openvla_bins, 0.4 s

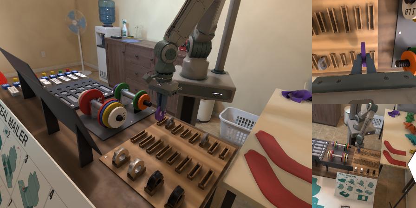R 22 14 719, -6 88 47, -77 -34 54, 10. Base. Camera 471, 7 -88 -47

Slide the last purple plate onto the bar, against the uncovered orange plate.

106 101 190 127 128 128 0 128 128 128
